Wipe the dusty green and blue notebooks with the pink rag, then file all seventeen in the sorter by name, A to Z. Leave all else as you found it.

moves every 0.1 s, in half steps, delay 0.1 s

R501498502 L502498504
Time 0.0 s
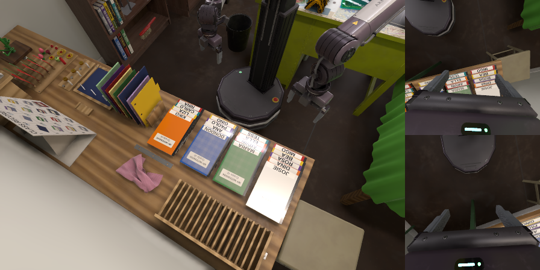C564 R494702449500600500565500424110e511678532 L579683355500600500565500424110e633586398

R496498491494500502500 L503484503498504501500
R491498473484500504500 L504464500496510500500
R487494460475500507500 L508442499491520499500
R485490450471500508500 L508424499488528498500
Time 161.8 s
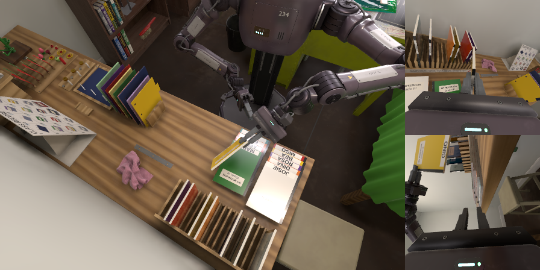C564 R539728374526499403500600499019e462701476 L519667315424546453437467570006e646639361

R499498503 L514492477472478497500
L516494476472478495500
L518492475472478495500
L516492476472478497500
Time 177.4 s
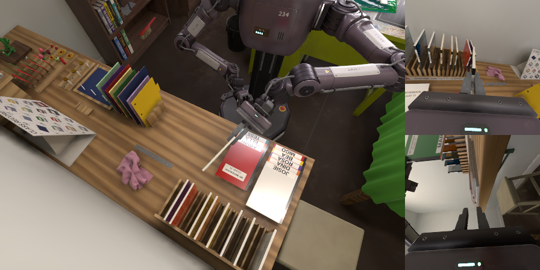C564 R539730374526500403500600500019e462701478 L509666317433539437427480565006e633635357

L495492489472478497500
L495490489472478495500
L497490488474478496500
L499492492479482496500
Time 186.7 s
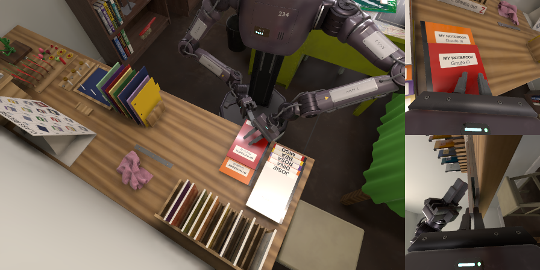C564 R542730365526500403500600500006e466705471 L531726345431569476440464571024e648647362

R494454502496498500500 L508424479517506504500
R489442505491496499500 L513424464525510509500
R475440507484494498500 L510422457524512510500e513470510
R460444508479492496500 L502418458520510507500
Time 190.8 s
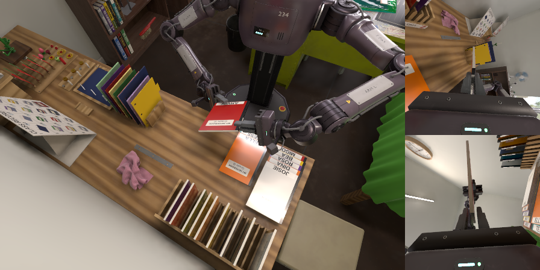C564 R510692372545447428518584450019e448686479 L515669335415539534482416551006e640637359

R520524542503502501500 L528484464488490498500
R529540548505504502500e505506513 L531490461479482496500
R538550538512506503500e508510508 L530496463474478496500
R546556515521508504500e512516502 L530498463474478496500
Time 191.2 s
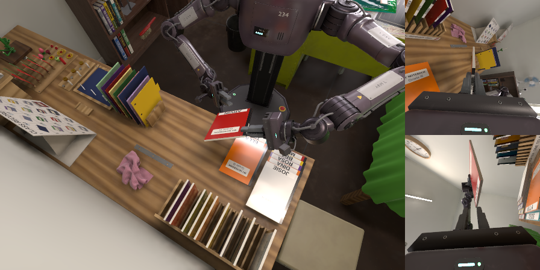C564 R516700381543452424516587454019e449686482 L521667326413545518473425560006e646635362

R549560497527512506500e516522496 L532500463473478494500
R550562485529514507500e519526490 L532498463472478495500
R550564485531514506500 L530498463472478497500
R550564485531514506500 L530496463474478496500
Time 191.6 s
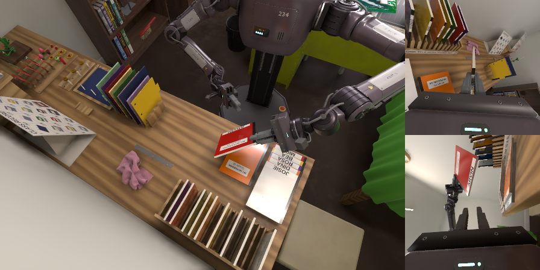C564 R526714378537471411508596472019e454692481 L528667317414550493459440569006e652633365

R550564485532512508500 L532496463474478496500
R548564486532512508500 L532494463472478497500
R541554489527512506500 L533496464472478497500
R532540493521510504500 L533496464474478496500e516496513
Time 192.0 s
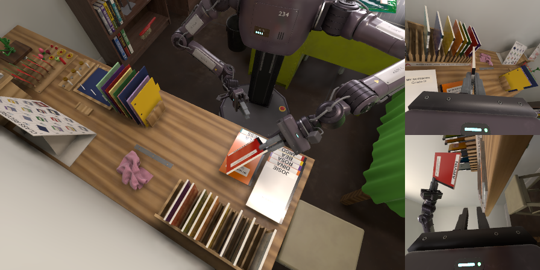C564 R536727375530492405502600492019e459698479 L534667309418549471447454571006e656633368

R518524497512506503500 L531494465474478496500
R506510499 L531492465472476495500
R501502502502500499500 L531494465472478495500
L533494464472478497500
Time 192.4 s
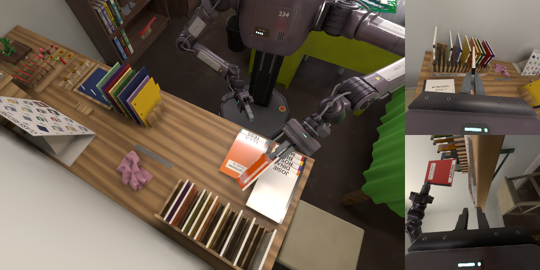C564 R540731374526500403500600500019e464702478 L543666300429543444432474568006e661634371

L533494464472478497500
L533492466472478497500
L533492466472478497500
L532492469473478494500
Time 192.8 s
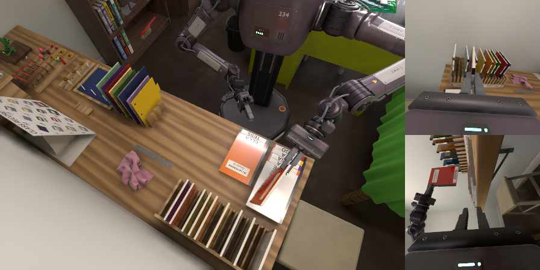C564 R540731374526500403500600500019e463702478 L550665291441530425420490559006e662636372

L528492473476480495500
L522492480481486497500
L513496490488492498500
L506496498
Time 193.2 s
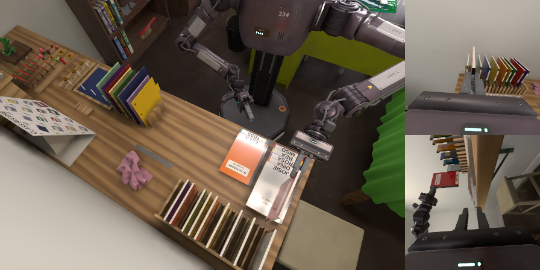C564 R540731374526500404500600500019e463702478 L555664286451521415413500550006e662637372

hold
hold
L499496503498500501500
L497496499
L487500484
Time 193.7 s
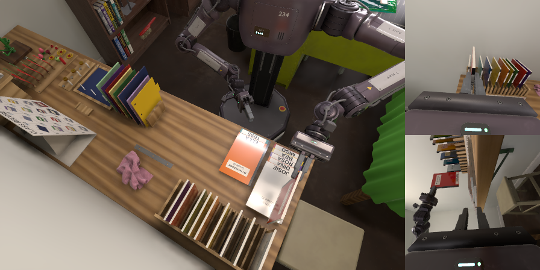C564 R539731374526500404500600500019e463702478 L555664286451521415413500550006e662637372

L472500464e461490471
L457502440498498501500e442486460
L446502423
L443508418498500501500
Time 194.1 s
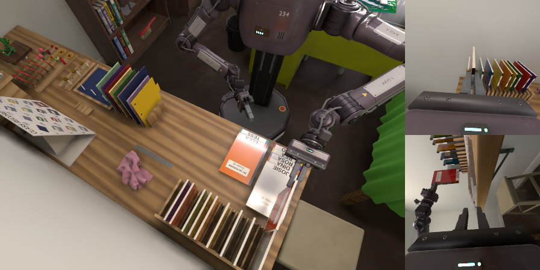C564 R540731374526500403500600500019e464702478 L548664275452520415413500549006e650635364

L447510422
L457518436496500502500
L467528447
L474540455
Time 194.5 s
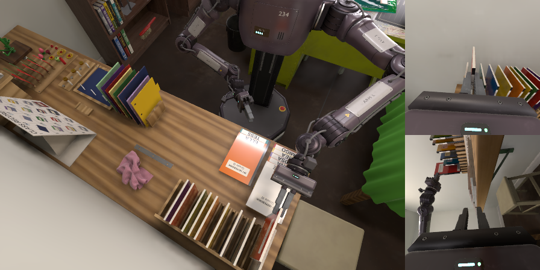C564 R539731374526500403500600500019e464702478 L537669258451519415413500550006e634639357

L478546464
L487552479
L498556494e471522493
L502552499e480522498
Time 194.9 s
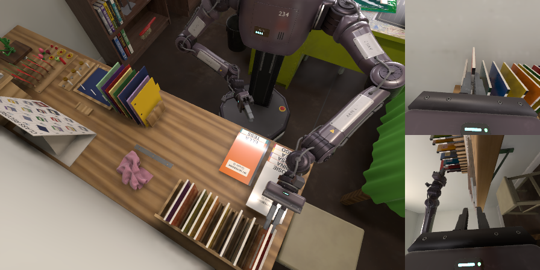C564 R539731374526500404500600500019e464702478 L533679252451519415413500550006e626643355

L499550498500500500510
L497538499502500499504
L499522498
L500510500
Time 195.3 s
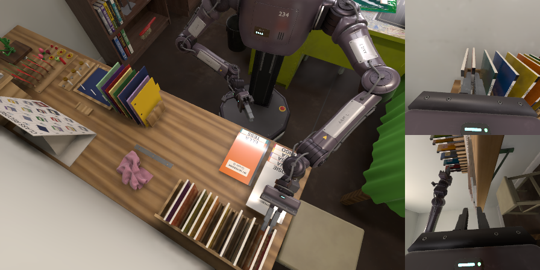C564 R540731374526500404500600500019e463702478 L533689251451520415413500550014e624647355

hold
L502498504
hold
hold
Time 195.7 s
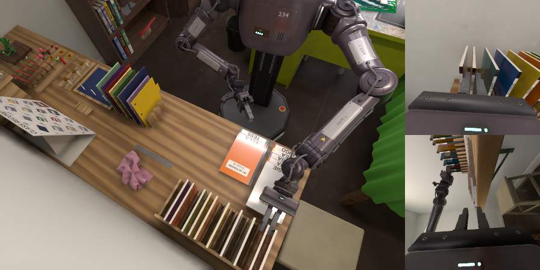C564 R539731374526500403500600500019e463702478 L533690251451519415413500550010e623648355

hold
L511492521
L520488542502500499514
R501498502 L521492565506504498500
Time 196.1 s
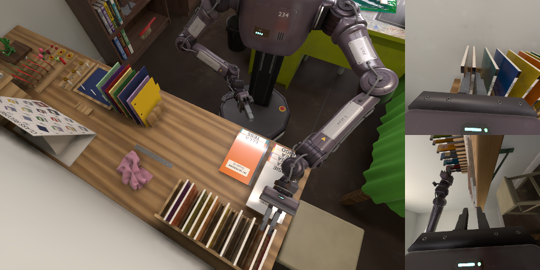C564 R539731374526500404500600500019e463702478 L534689254451520415413500550010e629646355

L512502584512508497500
L497524595522512495500
L480540600528518495500
L470548604531520496500e517494504
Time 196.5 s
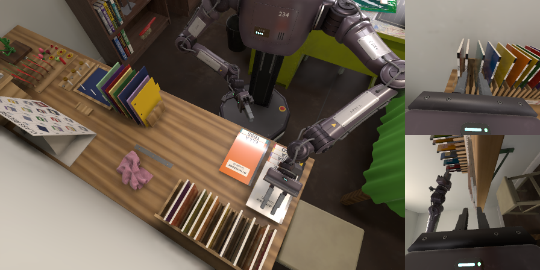C564 R539731374526500404500600500019e463702478 L536692272446531422417496555024e640644358

L470550604533520495500e508490503
L471550606533520495500
L473548605533520495500
L473548605532520493500
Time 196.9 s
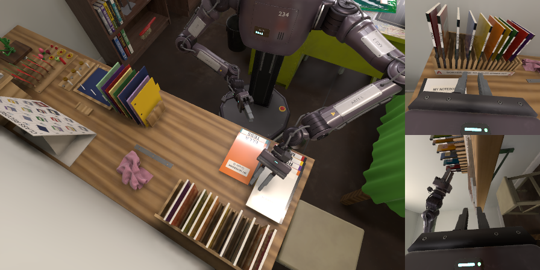C564 R539731374526500404500600500019e463702478 L529704295437550440426484565024e642643359

L474548607532520493500
L472546608533520495500
L474544602531520496500
L481536582524516496500e483502492
